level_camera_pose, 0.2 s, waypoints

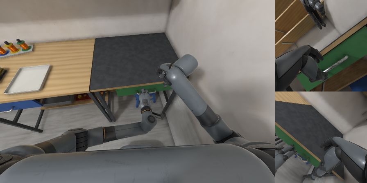R 147 486 404, 0 100 0, -24 0 97, 90, tips 16 -7 124, 28 100 125, 6 100 125, -13 40 67. L 47 630 368, -9 74 66, 12 67 -73, 45, tips 17 -16 124, 26 -77 125, 6 -78 125, -13 -40 67. Base. Head -3 57. Camera 1388, 0 84 54, 100 0 0
R537621351500600500476500597090t500500500i500500500m500500500r500500500 L512657342491574566512567427045t500500500i500500500m500500500r500500500 B500500500 E500500

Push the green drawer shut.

Rr500499500 L509655338492576564513565425051t500502500i500498500m500498500
